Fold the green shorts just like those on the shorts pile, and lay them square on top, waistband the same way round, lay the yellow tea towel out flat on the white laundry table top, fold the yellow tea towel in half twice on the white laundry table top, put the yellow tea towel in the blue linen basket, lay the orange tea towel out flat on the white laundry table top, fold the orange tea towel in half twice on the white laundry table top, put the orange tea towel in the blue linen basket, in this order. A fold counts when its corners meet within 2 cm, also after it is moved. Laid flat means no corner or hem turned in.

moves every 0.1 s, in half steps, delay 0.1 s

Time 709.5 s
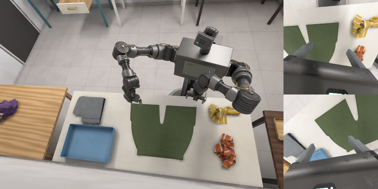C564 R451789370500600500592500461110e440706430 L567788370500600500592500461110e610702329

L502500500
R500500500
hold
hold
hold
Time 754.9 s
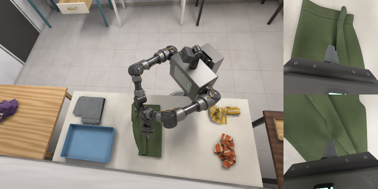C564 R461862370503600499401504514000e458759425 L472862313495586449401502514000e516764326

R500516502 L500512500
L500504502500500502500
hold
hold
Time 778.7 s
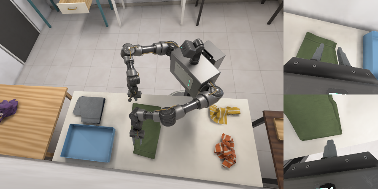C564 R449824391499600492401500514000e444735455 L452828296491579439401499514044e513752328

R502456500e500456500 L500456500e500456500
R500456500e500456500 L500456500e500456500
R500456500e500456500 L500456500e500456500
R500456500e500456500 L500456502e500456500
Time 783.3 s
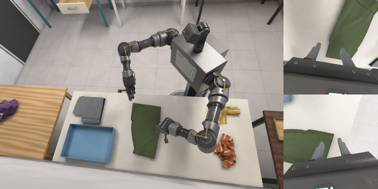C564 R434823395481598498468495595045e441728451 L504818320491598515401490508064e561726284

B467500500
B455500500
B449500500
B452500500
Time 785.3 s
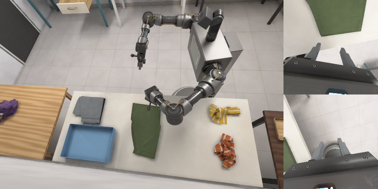C564 R458823485482598507517496598045e491728533 L483817386500598517417490555064e512726329

B500500458
R502498496 L504498498 B500500470
B500500482
L502500496
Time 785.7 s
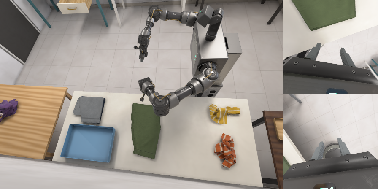C564 R463823502483598509529496596045e500728544 L476817401502599517424490564064e501726338

R500500496 L499502494500498500500 B504500500
B510500501
B516500501
B521500500
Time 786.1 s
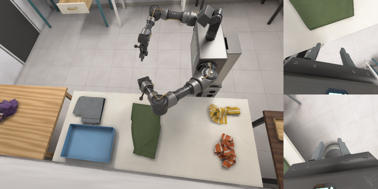C564 R461822502483598510529496596045e496728544 L474817400501598517424490564064e497726338

B526500500
L498500502 B531500500
B537500500
B541500499
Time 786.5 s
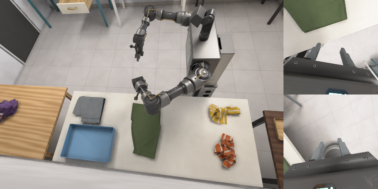C564 R449822503483598510529496596045e483728545 L461817402502599517424490564064e484726340

B546500499
B551500499
B555500500
B558500500
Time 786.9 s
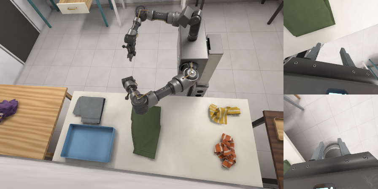C564 R428822505483598510529496596045e461728547 L440817404502599517424490564064e462726341

B561500500
B563500499
R498500500 B565500499
B568500499
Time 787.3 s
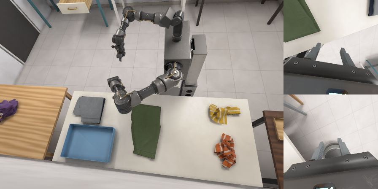C564 R401823507483598510529495595045e434728549 L413817406502598517424490564064e435726344

B570500499
B570500499
B570500500
B571500500
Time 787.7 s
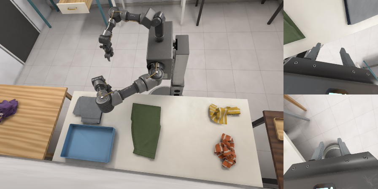C564 R370823510483598510530495595045e404728551 L382818408502599517424490564064e404726346

B570500499
B570500499
B568500499
B565500500
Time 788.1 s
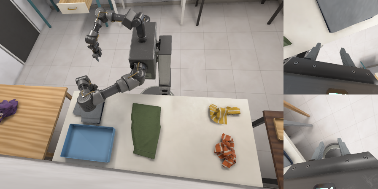C564 R340823512483598510530496595045e374728554 L352817411502599517424490564064e373726349

B565500500
B563500500
B559500499
B556500499
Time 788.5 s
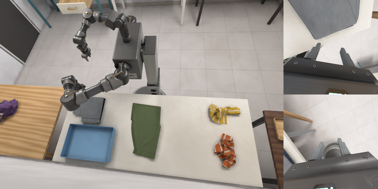C564 R313822515483598510530495595045e346728556 L324817413502599517424490564064e346726351

B551500499
B548500500
B543500500
B538500500
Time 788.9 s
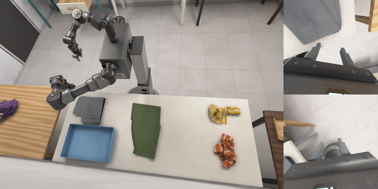C564 R290823517483598510530496595045e325728558 L302817416502599517424490565064e325726353

B533500499
B529500499
B523500500
B517500500
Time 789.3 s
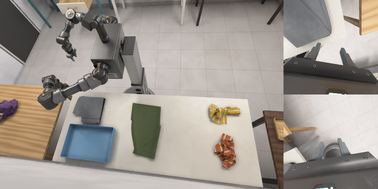C564 R276823518483598510530495595045e313728560 L288818417502599517424490565064e312726354

B512500500
B507500500
B502500502
B499500505
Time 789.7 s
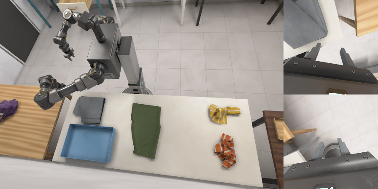C564 R272823519483598510530495595045e309728560 L283818417502599517424490565064e308726355

B499500510
B500500516
B500500522
B500500526
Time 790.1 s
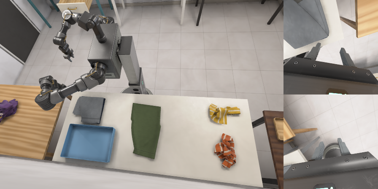C564 R271822514483598509527496596045e306728555 L286817413501599517422490562064e314726350

R500500498 L500500498 B500500531
L502498498 B500500537
R502498498 B500500542
L502500498 B500500546
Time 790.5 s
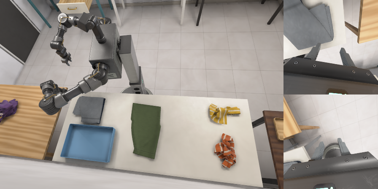C564 R267823499482598507517496598045e297728543 L292817400500599517416490554064e327726340

R500500498 B500500550
B500500554
L502500500 B500500558
B500500562
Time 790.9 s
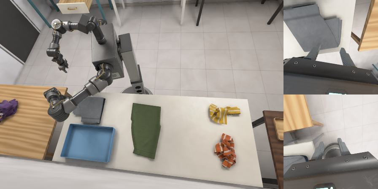C564 R263823476481598505501496600045e286728523 L304817382497599517409490540064e349726328

B500500566
R502498498 B500500568
B500500573
B500500576
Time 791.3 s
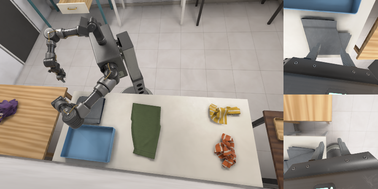C564 R265823445481598501481496598045e277728495 L323817362494599516403490521064e379726317

B500500577
L502498500 B500500579
R500500500 B500500582
B500500584
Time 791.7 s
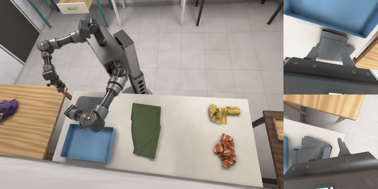C564 R274822411481598496459495591045e274728462 L350817344490598514401490497064e415726314

L502500500 B500500586
B500500585
B500500586
B500500587
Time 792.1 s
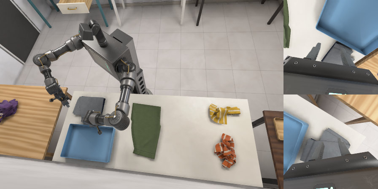C564 R293823377483598492437495577045e280729427 L384818332487598511404490472064e455726320

B500500587
B500500585
B500500585
B500500583
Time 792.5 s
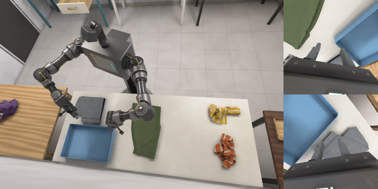C564 R320823349485598487419495558045e295729394 L420818329484598507415490448064e492726336

B500500582
B500500581
B500500577
B500500577
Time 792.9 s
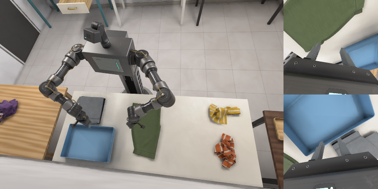C564 R351823330489598484407495536045e316729367 L454817335483598503430490429064e521726359

B500500574
B500500569
B500500567
B500500563
